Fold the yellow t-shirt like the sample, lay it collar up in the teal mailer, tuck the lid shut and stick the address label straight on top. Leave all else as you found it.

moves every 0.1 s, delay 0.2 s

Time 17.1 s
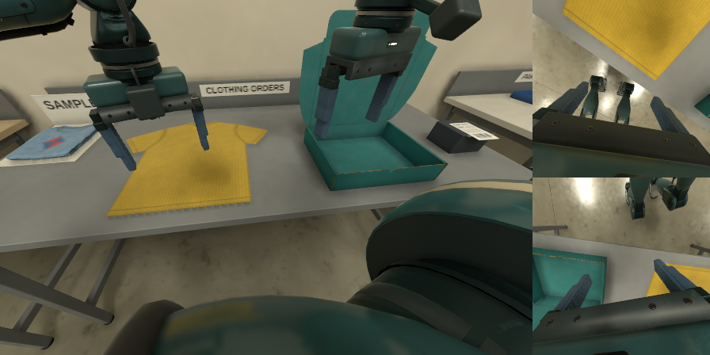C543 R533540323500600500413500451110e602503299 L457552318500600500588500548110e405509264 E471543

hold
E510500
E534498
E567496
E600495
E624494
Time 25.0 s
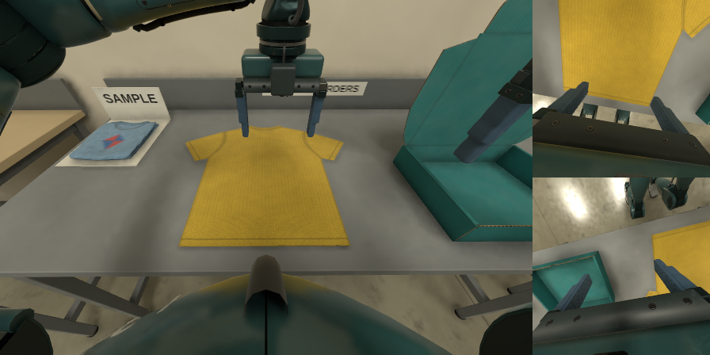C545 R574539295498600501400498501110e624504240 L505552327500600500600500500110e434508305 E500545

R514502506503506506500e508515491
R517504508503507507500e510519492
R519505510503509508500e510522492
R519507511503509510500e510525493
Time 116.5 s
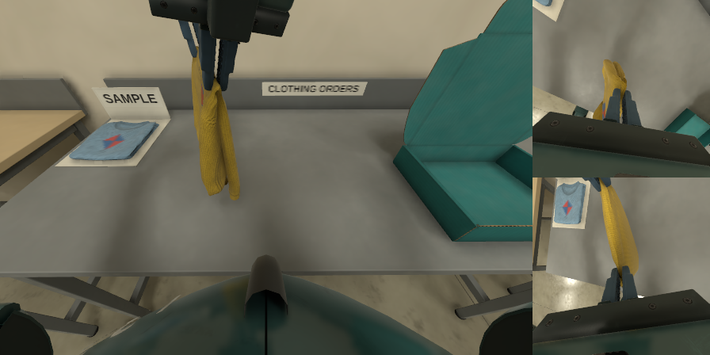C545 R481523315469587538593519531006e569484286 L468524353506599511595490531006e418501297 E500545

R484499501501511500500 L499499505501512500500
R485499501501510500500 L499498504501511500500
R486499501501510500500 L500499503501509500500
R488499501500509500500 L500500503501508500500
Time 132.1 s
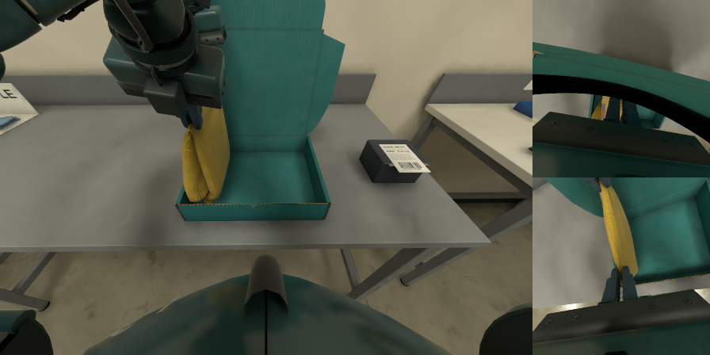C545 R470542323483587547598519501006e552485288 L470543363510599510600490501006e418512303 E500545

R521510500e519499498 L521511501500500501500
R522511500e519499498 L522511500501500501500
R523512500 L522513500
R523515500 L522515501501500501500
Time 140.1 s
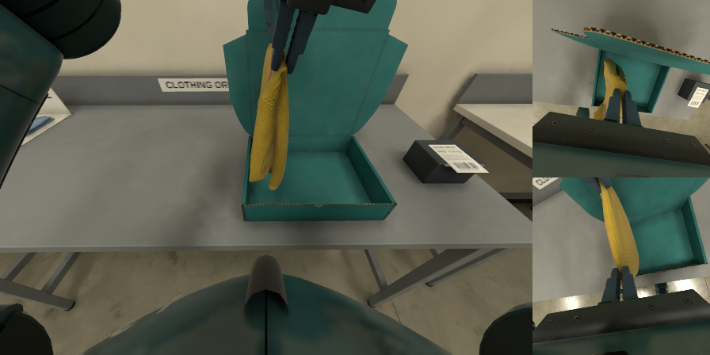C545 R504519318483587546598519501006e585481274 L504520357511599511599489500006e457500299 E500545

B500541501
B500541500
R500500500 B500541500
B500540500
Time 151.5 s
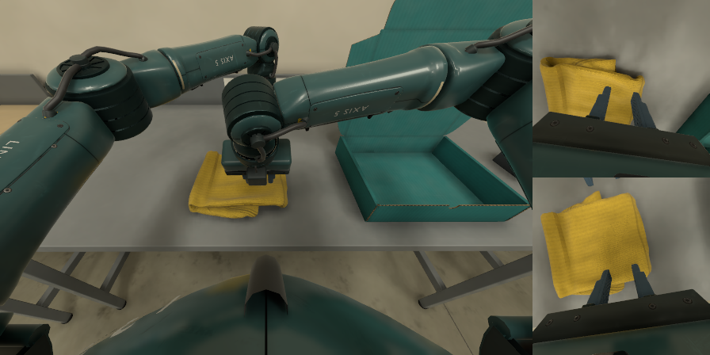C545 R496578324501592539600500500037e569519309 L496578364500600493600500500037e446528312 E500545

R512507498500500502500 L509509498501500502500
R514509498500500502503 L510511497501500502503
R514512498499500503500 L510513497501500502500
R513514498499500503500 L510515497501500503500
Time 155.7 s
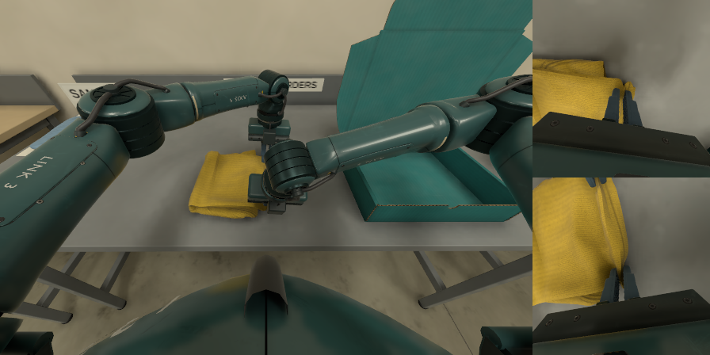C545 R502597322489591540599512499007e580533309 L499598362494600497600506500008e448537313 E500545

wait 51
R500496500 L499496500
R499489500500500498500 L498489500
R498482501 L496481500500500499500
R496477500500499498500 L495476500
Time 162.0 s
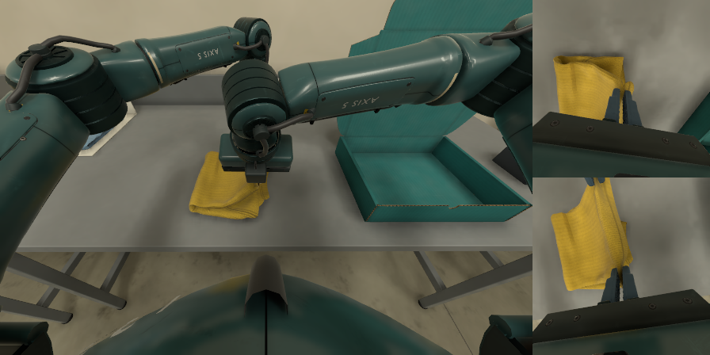C545 R493571322498592539600502500007e567516308 L490571362501600497600499500007e436524311 E500545

R476479500501500496500 L476478500500500495500
R475481499500500495500 L476481500500500495500
R476484500500500496500 L477484500500500495500
R479487500500500496500 L478487500500500496500
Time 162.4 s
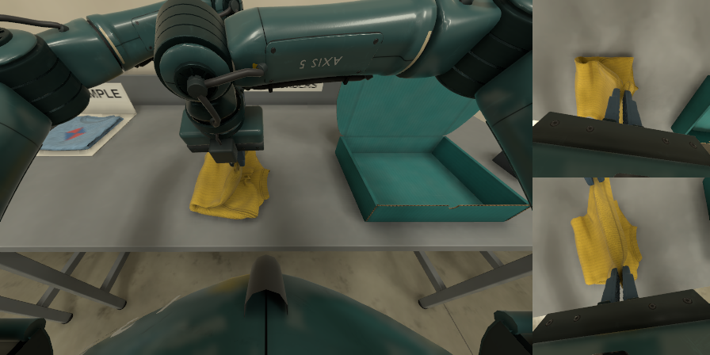C545 R483561322504592539600496500007e554511306 L480562362508600497600492500007e426521309 E500545

R482490500501500497500 L481490500499500497500
R484492500501500498500 L485492500499500497495
R491496500500500499500 L491496500500500498500
hold
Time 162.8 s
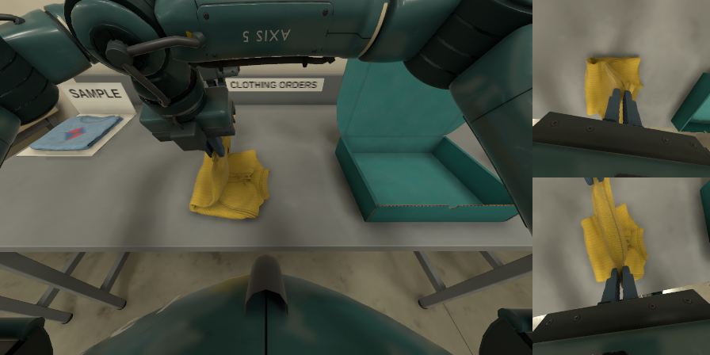C545 R475556322508592539600492500007e544508304 L472557362513599496599487500006e419520307 E500545

hold
hold
hold
hold
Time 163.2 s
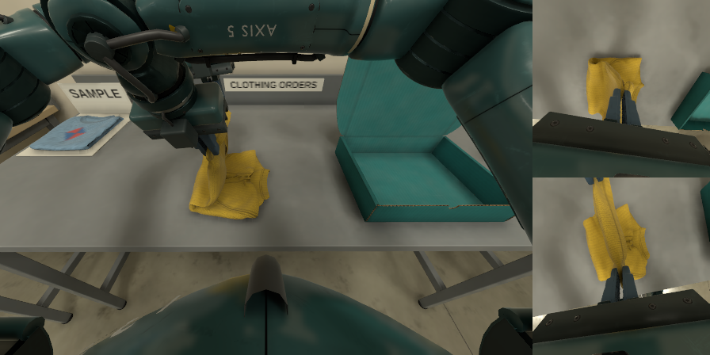C545 R474556322508592539600491500007e543508304 L471557362514599496599486500005e418521306 E500545

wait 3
B500501500
B500505500
B500510500
B500514500
B500518500
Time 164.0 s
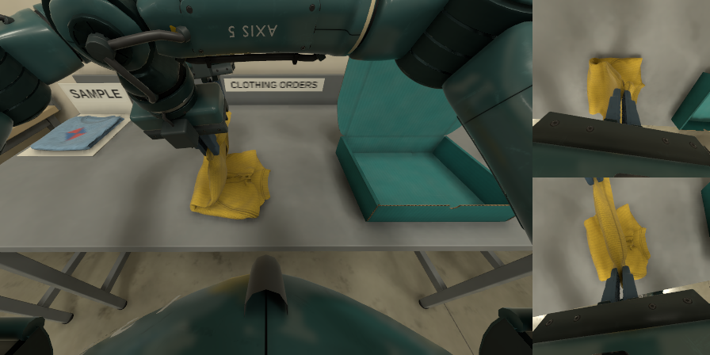C545 R474556322508592539600492500007e543508304 L471557362514599496599486500005e418521307 E500545

B500522500
B500526500
B500529499
B500532499
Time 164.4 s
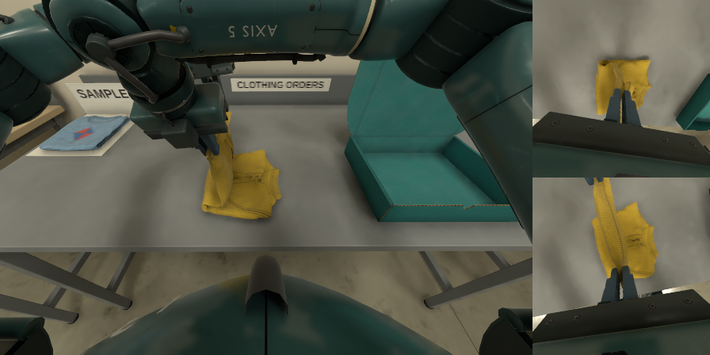C545 R474556322508592539600492500007e543508304 L471557362514599496599486500005e418521306 E500545

B500535500
B499537500
B499538500
B500538499
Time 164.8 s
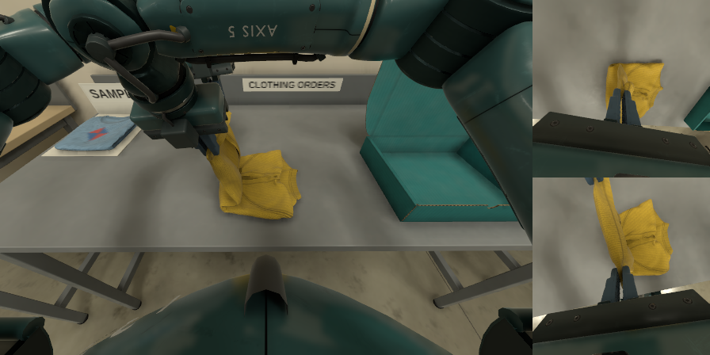C545 R474556322508592539600492500007e543508304 L471557362514599496599486500005e418521306 E500545

B500539500
B500540500
B500539500
B500538499
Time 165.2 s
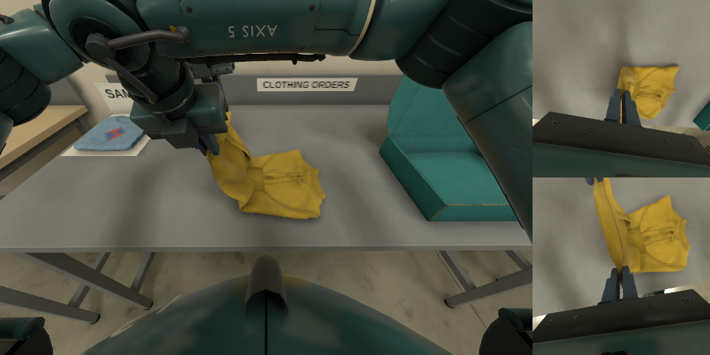C545 R474556322508592539600492500007e543508304 L471557362514599496599486500005e418521306 E500545

B500536499
B500535500
B500532500
B500529500
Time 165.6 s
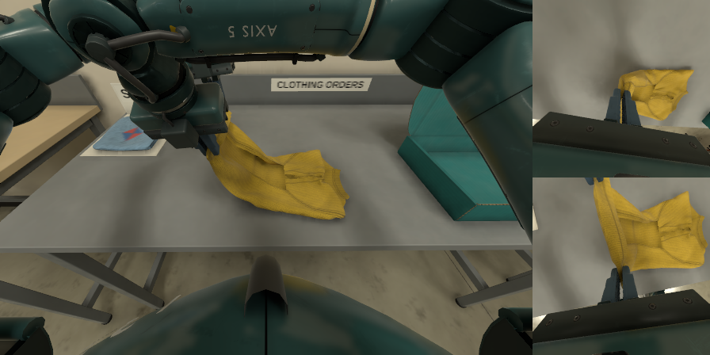C545 R474556322508592539600491500007e543508304 L471557362514599496599486500005e418521307 E500545

B500526500
B500523500
B499519499
B499514499
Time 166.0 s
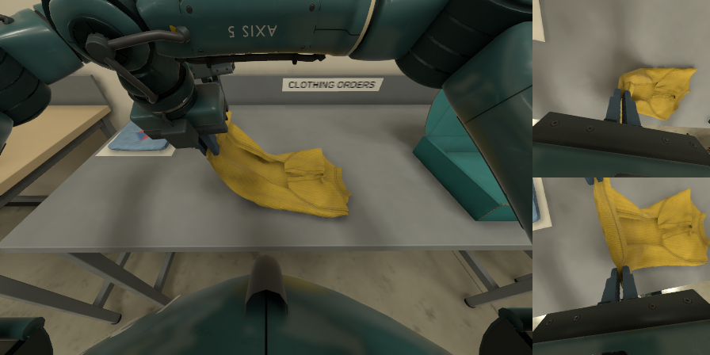C545 R474556322508592539600491500007e543508304 L471557362514599496599486500005e418521307 E500545

B500510500
hold
hold
hold
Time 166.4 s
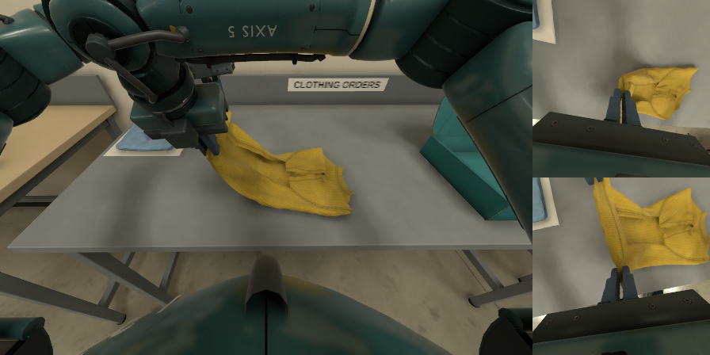C545 R474556322508592539600491500007e544508304 L471557362514599496599486500005e418521306 E500545

hold
hold
hold
R498505500500500499500 L498505500500500498500
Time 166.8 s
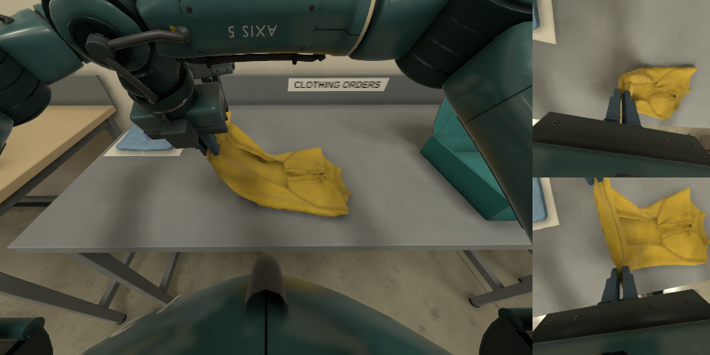C545 R474556322508592539600491500007e543508304 L471557362514599496599486500005e418521306 E500545

R495510500500499497500 L495510500500500496500
R493516501500499496500 L492516500500500493500
R492519500500500496500 L491519500500500492500
R491522500500500496500 L491522500500500491500
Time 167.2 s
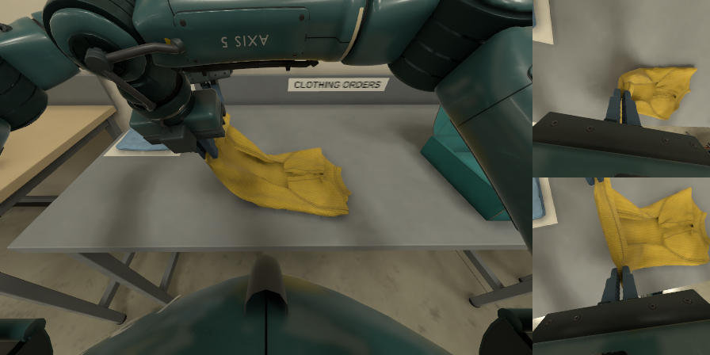C545 R472560322511591539599488500007e540509304 L469561362519598497598481500005e414524306 E500545

R490524500501500496500 L491524501500500491500
R490527500501500496500 L490527501500500491500
R489528500500500496500 L490529500500500491500
R489529500500500496500 L489529500500500491500
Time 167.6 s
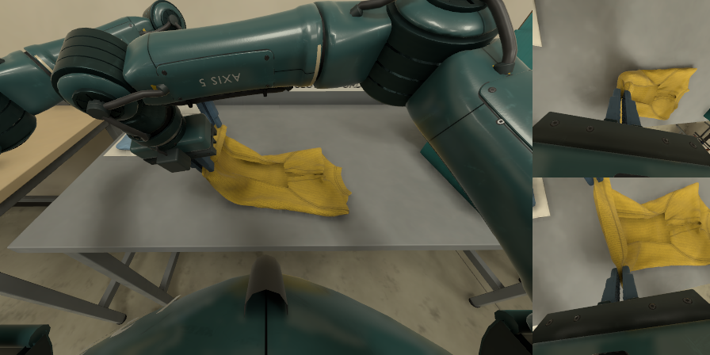C545 R468570322516591539598483500007e533514304 L465571362531595496595469500005e406532304 E500545

R490529500500500496500 L489529500500500492500
R491528500500500496500 L491528501500500493500
R492526500500499496500 L493527500500500493500
R494524500500499497500 L494524500500500494500
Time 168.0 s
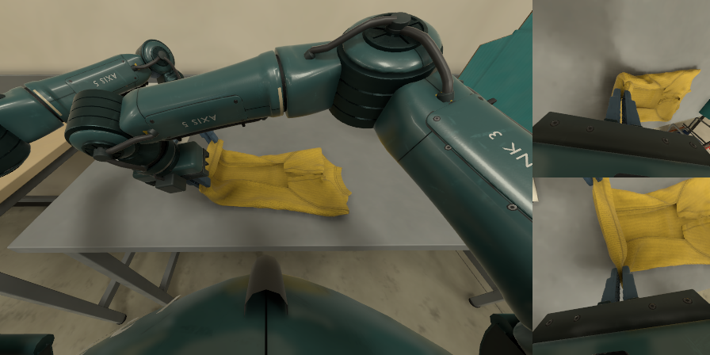C545 R464582322521590539597477500007e525520303 L461583362541591496591459500005e399540300 E500545

R495522500500500498500 L495522500500500494500
R496518499500500498500 L497518501500500495500
R497513499 L497515500500500497500
R499508500 L499508500
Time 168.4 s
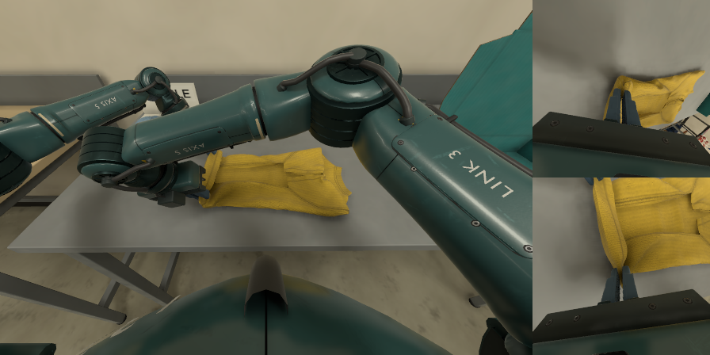C545 R462591322525589539596473500007e520525302 L459592362549587496587451500005e396547298 E500545

L500503500
hold
hold
R498500500500500501505 L497500500500500502510
R495500500500500504513 L495500500500500504515
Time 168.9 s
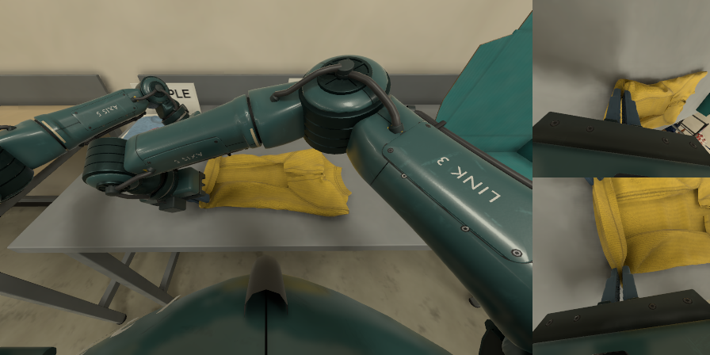C545 R462593322525589539596473501007e520527302 L458594362550587496587450500005e396548298 E500545

R493500499500500506500 L493501500500500506500
R492501499500500507500 L492501500500500508500
R488501500500500508500 L489501500500500510500
R485501500500500509500 L486500500500500512500e502487502
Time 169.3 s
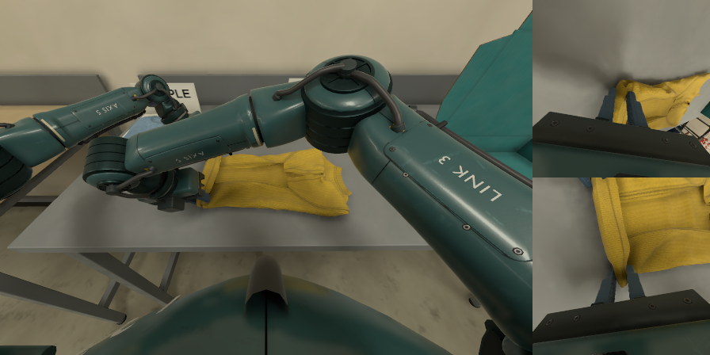C545 R459593322520590539598479500020e521527303 L456595362544590496590456500020e396546298 E500545

R483500500500500509500 L483500500500500513500
R482500499499500510500 L482499500500500512500
R481499499499499510500 L481498500500500512500
R482497500500499510504 L482497500500500512504
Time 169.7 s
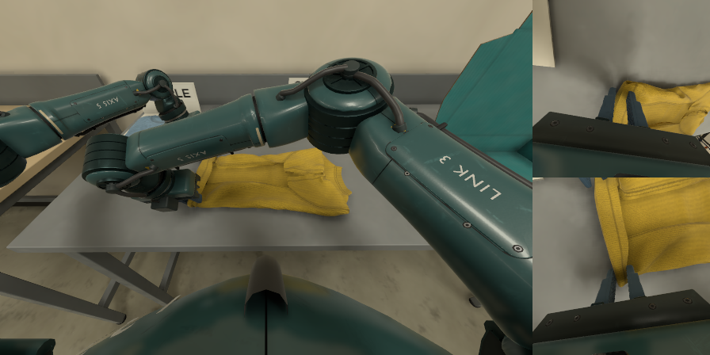C545 R453593322508592539600491500020e521528303 L450594362528596496596472500020e397541299 E500545

R485492500500500510500 L485492500500500511500
R489486500500500509508 L488486499500500510507
R497479500500500506500 L494479500500500509500
R507473500500500504500 L502473500500500508500
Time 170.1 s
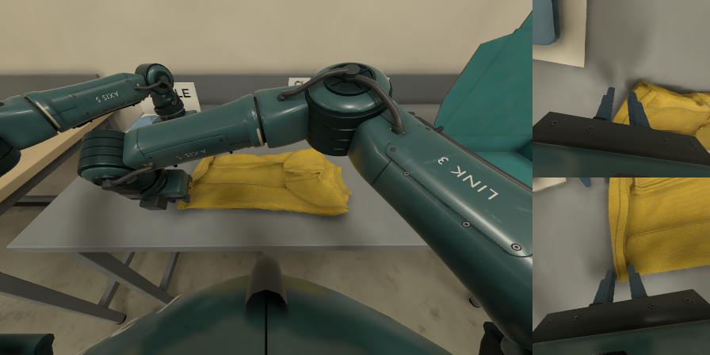C545 R446591322495592539600505500027e522528304 L443592362512599497599488500028e398537300 E500545

R522468500500500500500 L512468500500500506500
R531468501500500497500 L518468500500500505500
R522479500 L514479500
R509493500500500498503 L506492500500500501503
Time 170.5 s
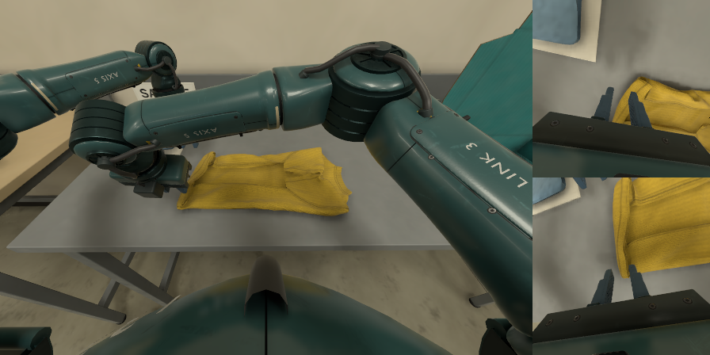C545 R451579322492592539600509501028e531521306 L445580362502600497600498500028e403530302 E500545

hold
hold
R500500500
hold
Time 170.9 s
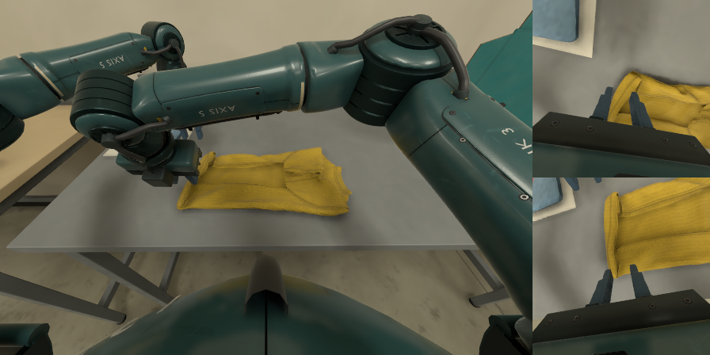C545 R455576322494592539600507501031e532519306 L448577362500600497600500500031e405529303 E500545

hold
R501503501500500500496 L506501499500500501497
R502506501500500501491 L513502499500500501493
R504509502 L519504499500500502500
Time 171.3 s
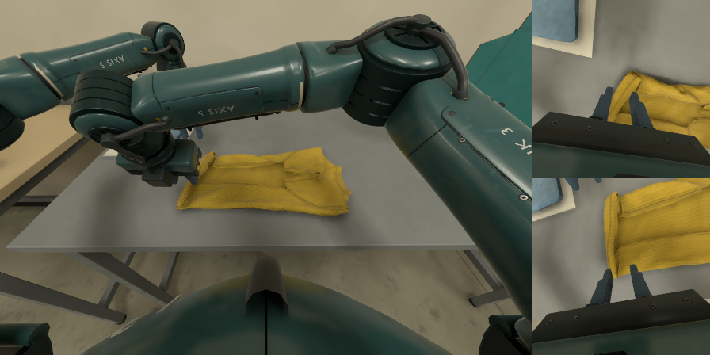C545 R455576322494592539600507501030e532519306 L448577362500600497600500500030e405529303 E500545

R504510502500500501495 L521506499500500502495
R504512503 L523508499500500502500
R504514502500500500497 L523509499500500502497
R503515502 L522512499500500503500
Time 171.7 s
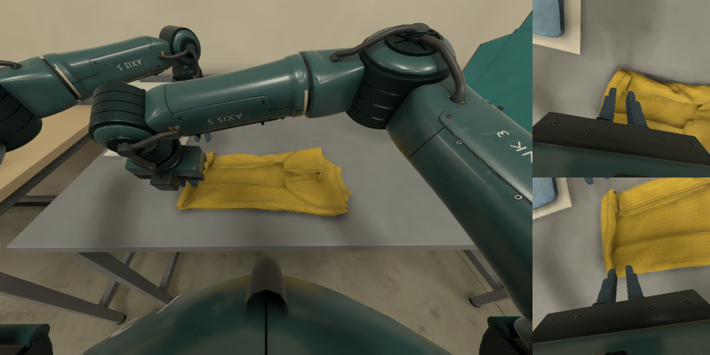C545 R457580323493592539600508500017e534521307 L457579362497600497600503500019e411530306 E500545

R502515501500500501500 L519514498500499503500
R501516501 L515516499500500503500
R501516500 L509516500500500502500
R500516500 L504517500500500501500
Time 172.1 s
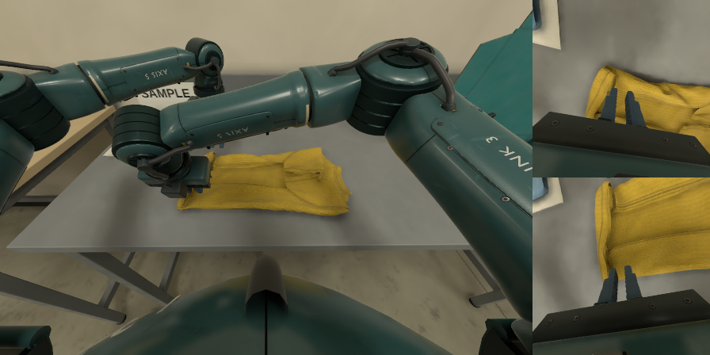C545 R458587324492592539600509500014e535525308 L465585361493600496600507500016e417531308 E500545

R500515500 L501518500
R500513500 L501519500
R500512500 L500519500
R500510500 L500517500500500501500
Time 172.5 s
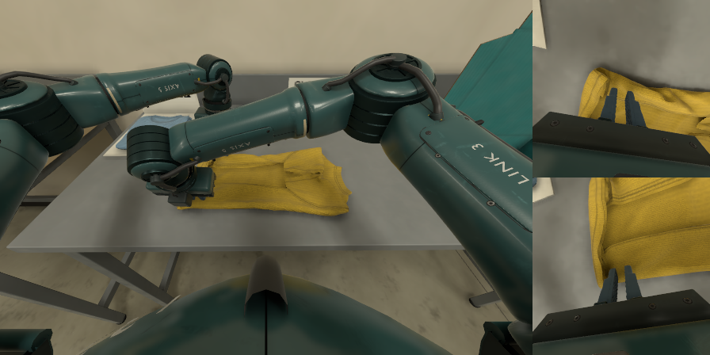C545 R458593324492592539600508500014e535528309 L466592361492600496600508500016e418535309 E500545

R500508500 L499513500
L500507500500500500500
R500502499 L500503500500500500497
hold
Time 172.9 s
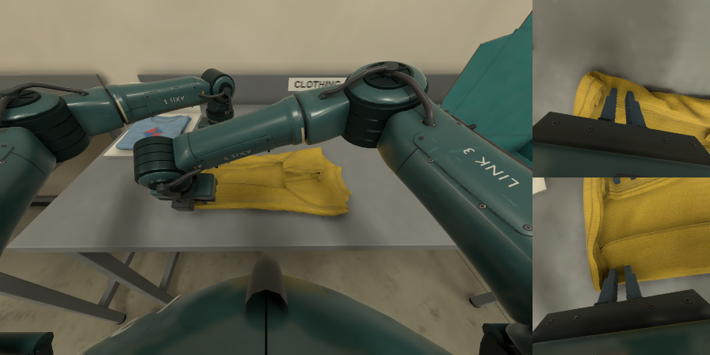C545 R458596324492591540600509500014e534529309 L466597361491600497600509500016e418537310 E500545

hold
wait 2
R498502500499500500505 L497501500500500500506
R495502500499500500514 L494501500500500499517
R494502499 L493501500
